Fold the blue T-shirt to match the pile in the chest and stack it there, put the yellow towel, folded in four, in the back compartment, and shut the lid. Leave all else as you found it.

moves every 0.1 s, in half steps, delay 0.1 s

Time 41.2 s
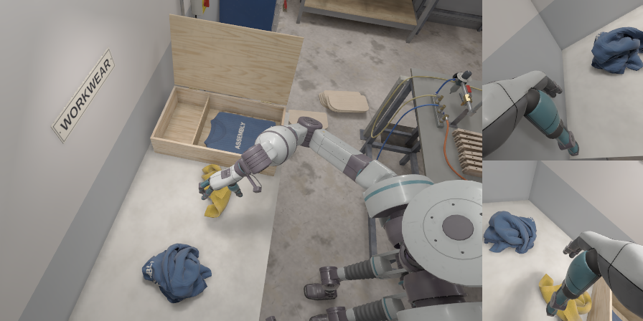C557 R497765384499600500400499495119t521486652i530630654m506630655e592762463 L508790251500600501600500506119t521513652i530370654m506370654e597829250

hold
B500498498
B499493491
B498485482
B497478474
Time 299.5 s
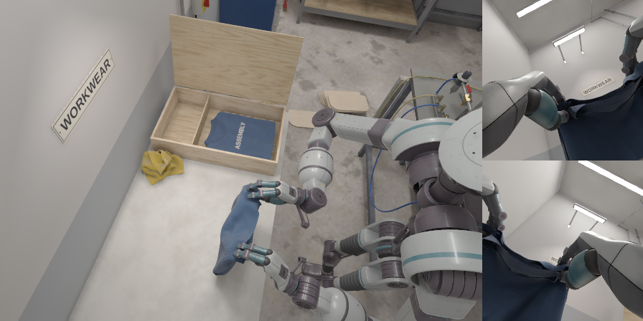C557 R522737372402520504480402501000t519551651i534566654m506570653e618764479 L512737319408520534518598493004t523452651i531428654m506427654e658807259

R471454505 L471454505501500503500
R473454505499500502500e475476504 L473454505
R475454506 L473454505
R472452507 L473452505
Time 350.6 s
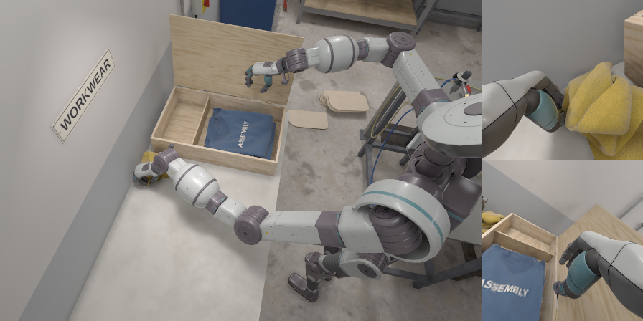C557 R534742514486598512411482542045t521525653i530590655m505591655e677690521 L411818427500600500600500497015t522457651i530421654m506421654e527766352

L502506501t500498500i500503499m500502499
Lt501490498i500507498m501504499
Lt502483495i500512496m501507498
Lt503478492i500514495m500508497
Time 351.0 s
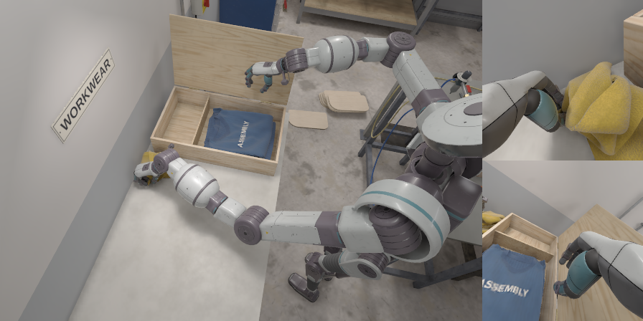C557 R534742514486598512411482542045t521525653i530590655m505591655e678690521 L412818428501600500600499497007t522453651i530425653m506424654e527766352

L498506499t503475489i500517493m500509496
Lt503476490i499516494
Lt503476490i499517494m501508497
L500506500t502475490m501509497
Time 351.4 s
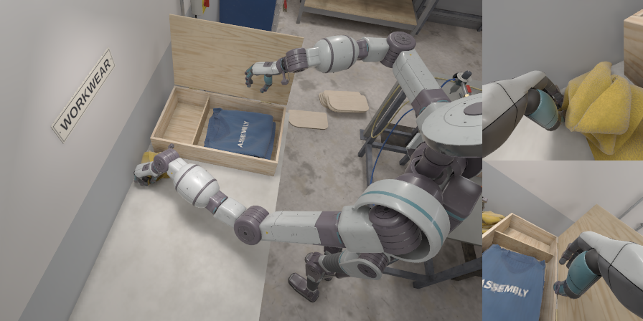C557 R534742514486598512411482542045t521525653i530590655m505591655e678690521 L411818428500600500600500497004t523450651i530426653m506426653e527766352

Lt503475489i500518493
L500508500t503474488i500519492m500510496
Lm500511496
Li499519493
hold
Li498520493
L500508500t502473488i498520492
Lm501510496
Lt503472488
Li500520492
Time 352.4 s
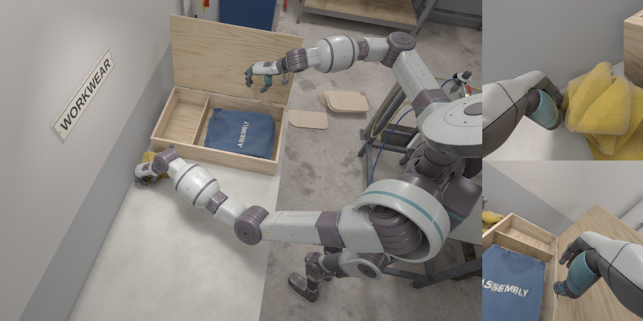C557 R534742514486598512411482542045t521525653i530590655m505591655e678690521 L411817428500600500600500497002t522450651i529427654m506427654e527766352

hold
L499500497m501511495
L500500494i500521491
L501498490
L502496488t503472487
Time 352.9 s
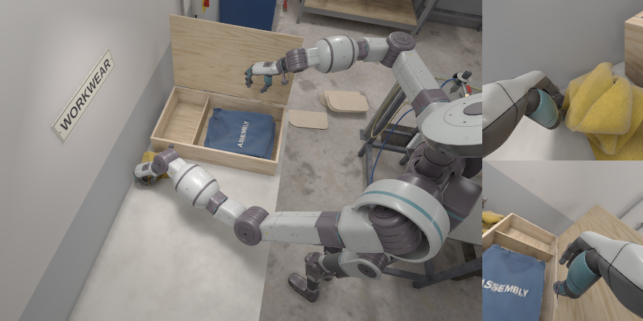C557 R533742514486598512411482542045t521525653i530590655m505591655e678690521 L412817427500600500600500497001t524450651i531427654m506429654e528767351

L500494487
L501492485i498521492
L503492478
L508494471499498502500
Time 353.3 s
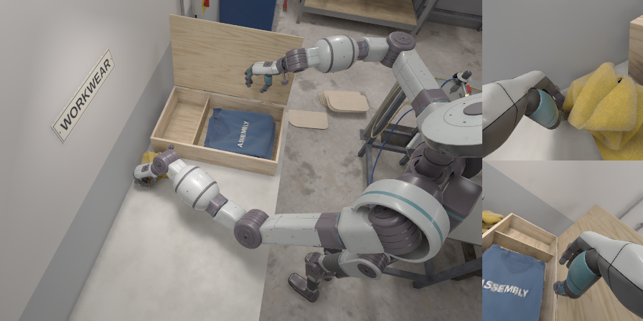C557 R533742514486598512411482542045t521525653i530590655m505591655e678690521 L412815423500600500600500497001t523450651i530427654m506430653e528768348

L509496467i499522491m500509496
L511498463
L510498459499500502500t503471487
L513500458
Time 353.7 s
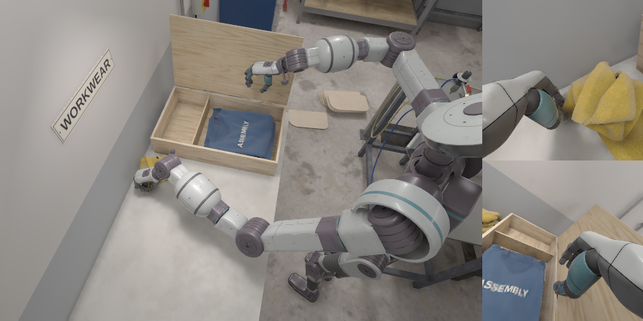C557 R533742514486598512411482542045t521525653i530590655m505591655e678690521 L414814415498600500600502498000t522450651i528427654m505431653e530773340

L512500460
L512498460500502500500
L512500460
L512500460499500502500
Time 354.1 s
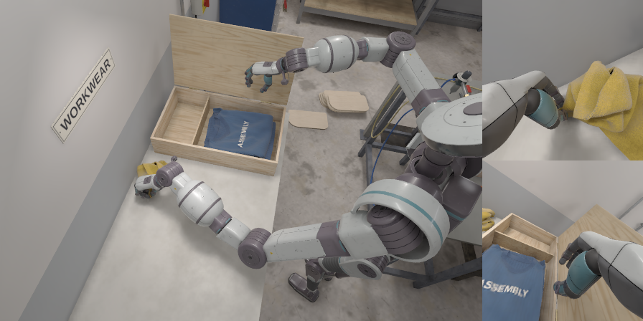C557 R533742514486598512411482542045t521525653i530590655m505591655e678690521 L416814408498600500600502497000t522449651i528427654m505431653e532775333

L510498459
L513498458
L512498460500500500500
L512500460499500502500
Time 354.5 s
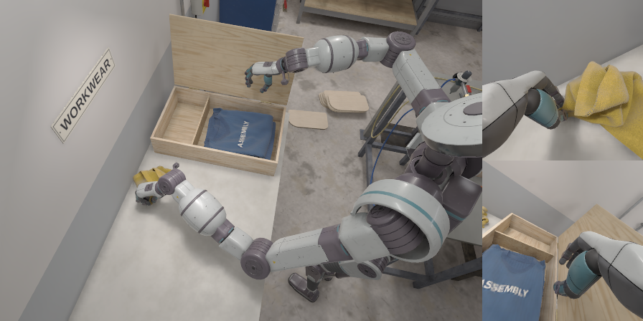C557 R533742514486598512411482542045t521525653i530590655m505591655e678690521 L419813398496600500600504498000t522449651i528427654m505431653e535779323

L510498459
L512498460
L512498460500500500500
L513500458499500502500
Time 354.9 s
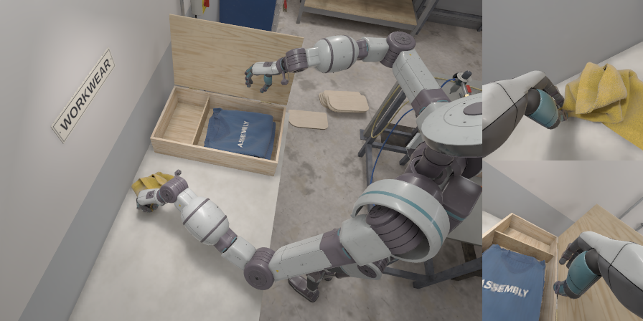C557 R533742514486598512411482542045t521525653i530590655m505591655e678690521 L421813389495600500600505498000t522449651i528427654m505431653e538781314

L513500456e513504451
L513500456
L511498455500500500500
L513500458
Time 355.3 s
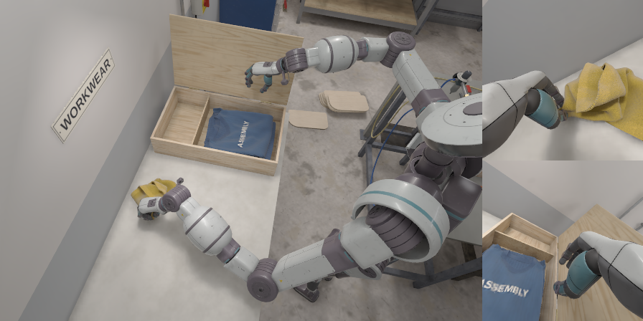C557 R533742514486598512411482542045t521525653i530590655m505591655e678690521 L423812379494600500600506498000t522449651i528426654m505431653e540782305

L513500458499500502500
L513498458
L513498458501500503500
L513500458
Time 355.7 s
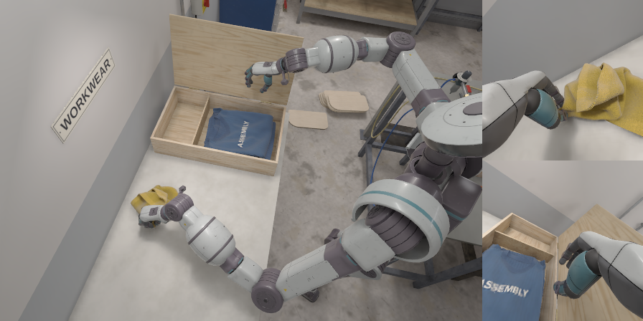C557 R533742514486598512411482542045t521525653i530590655m505591655e678690521 L426812370492600500600508498000t522449651i528426654m505431653e544783296

L513500456
L511498455499500502500
L513500456
L513500458
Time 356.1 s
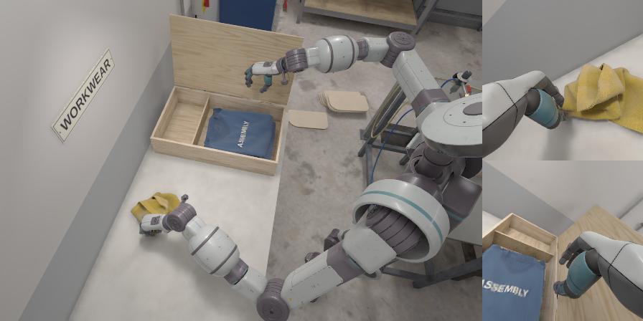C557 R533742514486598512411482542045t521525653i530590655m505591655e678690521 L429812360491600500600509498000t522449651i528426654m505431653e548783288

L513498458i501523491
L513498458499500502500
L510500465
Lm501509496
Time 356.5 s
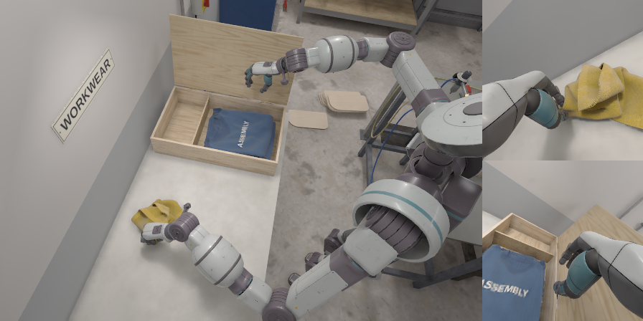C557 R533742514486598512411482542045t521525653i530590655m505591655e678691521 L431812351490599500599510498000t523449651i530427655m505431653e552783280

hold
L499500502
hold
Lt503471487
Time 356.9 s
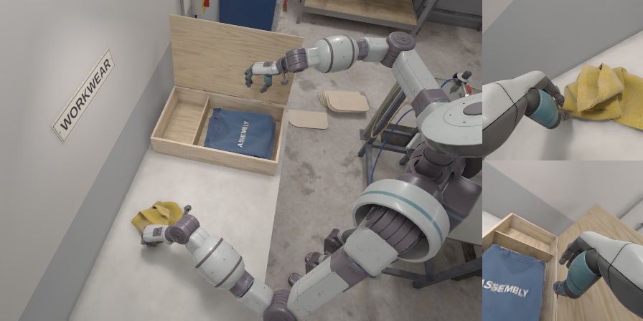C557 R533742514486598512411482542045t521525653i530590655m505591655e678690521 L431812351490599500599510498000t523449651i530427655m506431653e553783280

hold
hold
L501500503
L501502509500502500500 B500500502
L501502515 B500501504
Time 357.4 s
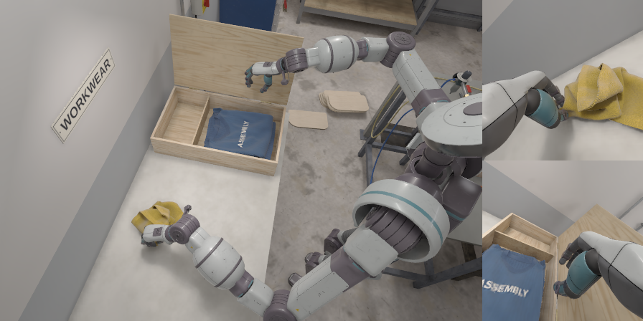C557 R533742514486598512411482542045t521525653i530590655m505591655e677690521 L431812351490599500599510498000t523449652i530426655m506431653e553783280

R500500500 L502500520500502500500 B500502506
L502500526500504500500 B500502507
L502502532500504500500 B500503509
L503502539500504500500e490500516 B500503511
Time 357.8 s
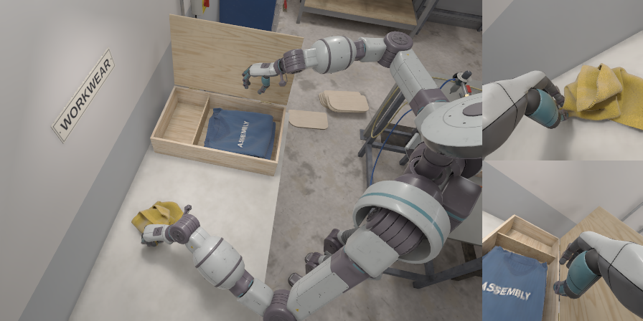C557 R529742510486598512410482540045t521525653i530590655m505591655e673690520 L431812352490599500599510497000t523449652i530426655m506431653e552783280

L504500544500506500500 B500504513
L504500548500506500500 B501504515
L504502554500506500500 B501504516
L504502561500508500500 B500505517
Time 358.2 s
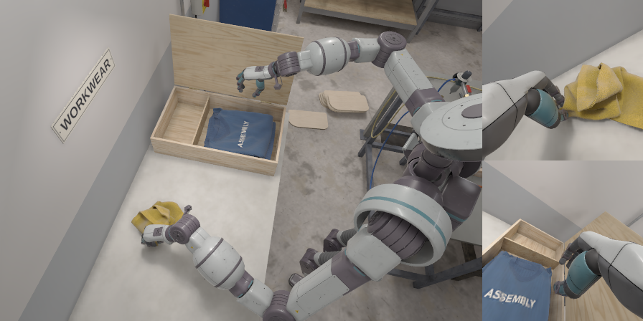C557 R522742504485598512409482536045t521525653i530590655m505591655e665690520 L431812351489599500599510498000t523449652i530426655m506431653e552784280

L507502566500508500500 B500505518
L508500568502508501500 B500505520
L507500572502508501500 B500506521
L507500577501508498500 B500506522
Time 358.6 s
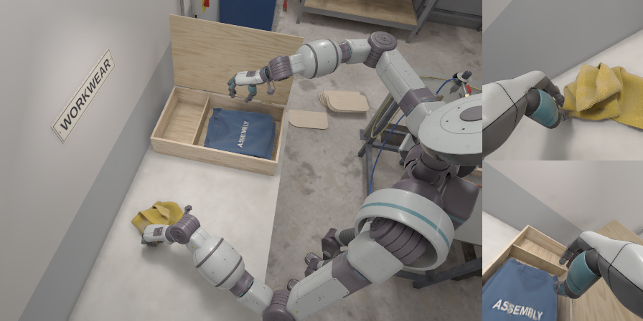C557 R512742494485598511407482531045t521525653i530590655m505591655e654690518 L431812352489599500599511497000t523449652i530426655m506431653e553786281

L507502579501510498500 B500506523
L506500580500510500500 B501507524
L509502584500510500500 B501507524
L508502585500510500500e485502543 B500507524
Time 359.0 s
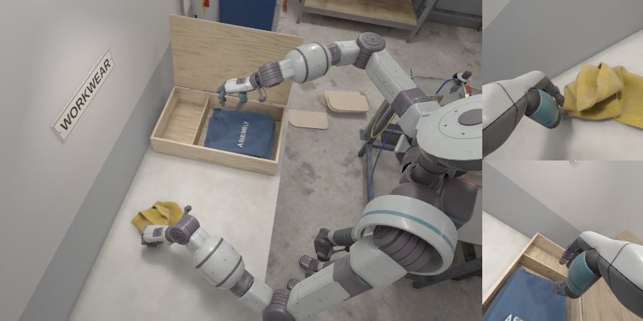C557 R501742482484598510405482524045t521525653i530590655m505591655e641690516 L431812352490599500599510497000t523449652i530426655m506431653e553787282

L508502585502510501500 B500507524
L509498584502510501500 B500507525
L509500584500510500500 B500506525
L507502585500508500500 B500506524
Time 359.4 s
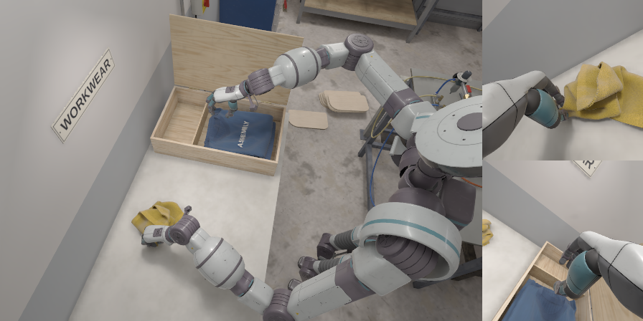C557 R491742468484598508403482517045t521525653i530590655m505591655e628690512 L431812351490599500599510497000t523449652i530426655m506431653e553787282

L508502585500508500500 B501507524
L507500583500510500500 B501507524
L507502577500510500500 B500506523
L508500575502510501500 B500506522
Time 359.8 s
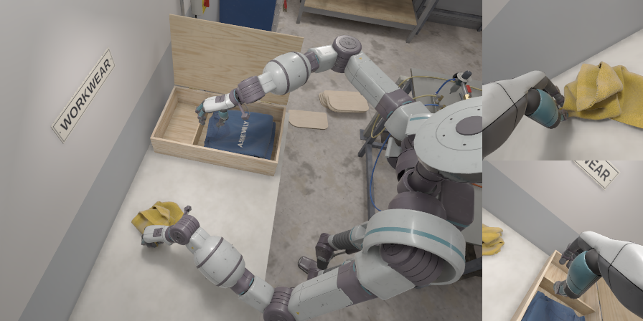C557 R481742454483598507402482510045t521525653i530590655m505591655e615690508 L431812351490599500599510498000t523449652i530426655m506431653e554788283

L509498573502508501500e488498536 B500506521
L507498570500508500500 B500506520
L505502565500508500500 B500505519
L506504561500508500500 B500505518
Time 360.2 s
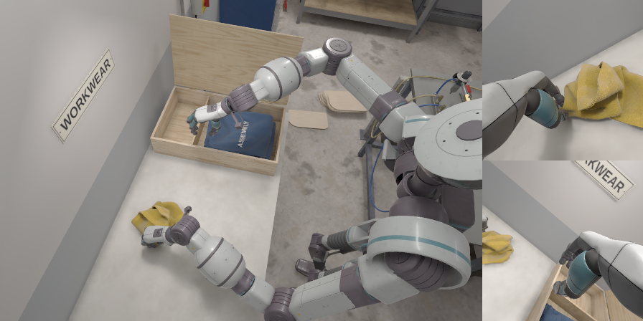C557 R475742441483598506402482504045t521525653i530590655m505591655e605690503 L431812351490599500599510497000t523449652i530426655m506431653e555788283

L504500556500506500500 B500505516
L504498550500506500500 B501504514
L505500546 B501503513
L503500539500504500500 B500503512
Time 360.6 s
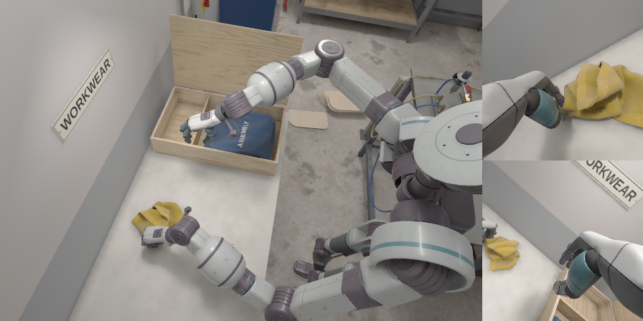C557 R470742432482598505402482500045t521525653i530590655m505591655e597690500 L431812351490599500599510498000t523449652i530426655m506431653e555788284

L503500535500504500500 B500503510
L503498528502504501500 B500502508
L502500520 B500502506
L502502513500502500500 B500501504
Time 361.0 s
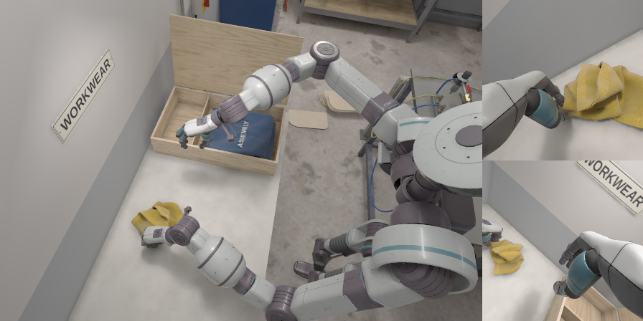C557 R467742426482598505402482498045t521525653i530590655m505591655e593690497 L431812351490599500599510498000t523449652i530426655m506431653e556787284

L501500509
hold
hold
hold
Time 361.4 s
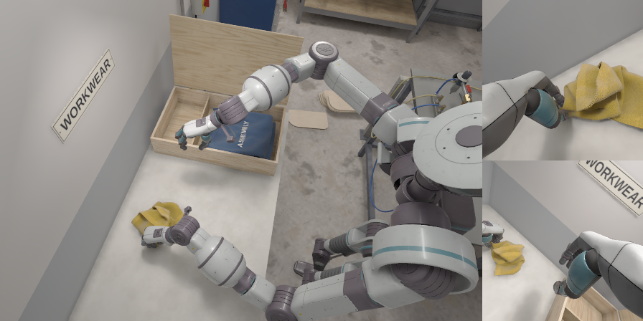C557 R467742426482598505402482497045t521525653i530590655m505591655e592690497 L431812351490599500599510498000t523449652i530426655m506431653e556787285

hold
hold
hold
R516500503499500502500 L500474506501500503500
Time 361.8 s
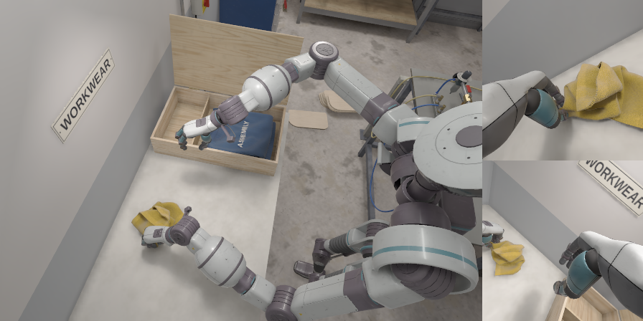C557 R467742426482598505402482497045t521525653i530590655m505591655e592690497 L431812351490599500599510498000t523449652i530426655m506431653e556787285

R530500504499502504500 L501448511500502506500
R538500507497502503500 L500434513499502508500
R539500505497502503500 L502438513500502506500
R537502504499502504500 L500440513500502506500i499524490
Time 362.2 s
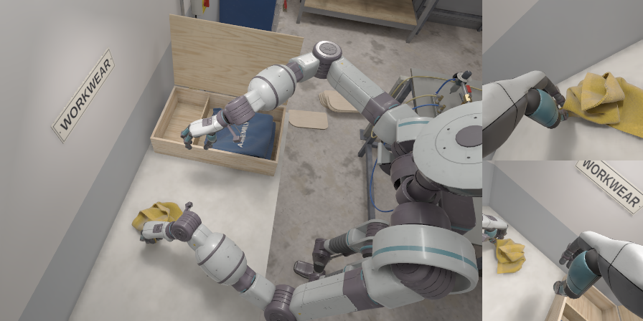C557 R474742427480598504402480499045t521525653i530590655m505591655e599692501 L431800354485599501599515496000t523449652i530426655m506431653e554786285

R535502502499502504500 L498440512500502506500
R535502504497502503500 L498440512500502506500
R537500504e532498517 L500440513500502506500
R536500506497502503500e533496516 L500438513500502506500
